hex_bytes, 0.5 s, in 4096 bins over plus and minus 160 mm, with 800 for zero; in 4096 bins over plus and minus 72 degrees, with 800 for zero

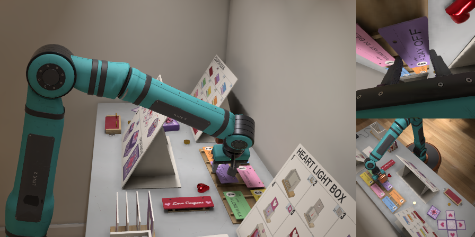R 176 678 1318, -10 82 56, -99 0 -17, 57. Base. Camera 727, 1 36 93, 100 -3 0

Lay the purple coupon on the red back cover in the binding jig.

3E18DF43C800800800974800800800
